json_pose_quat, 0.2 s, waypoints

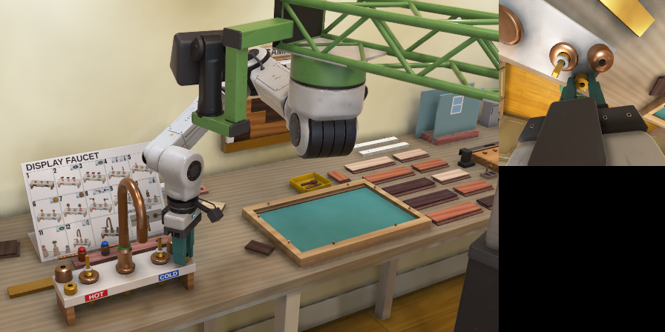R 603 118 882, 0 0 -100, 37 -93 0, 26. Base. Camera -320 948 1670, 60 -68 -41, -74 -67 3
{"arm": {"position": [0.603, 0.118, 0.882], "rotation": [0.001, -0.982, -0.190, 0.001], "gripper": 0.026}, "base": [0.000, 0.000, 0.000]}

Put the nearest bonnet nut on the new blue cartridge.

{"arm": {"position": [0.603, 0.118, 0.891], "rotation": [0.001, -0.981, -0.192, 0.001], "gripper": 0.000}}
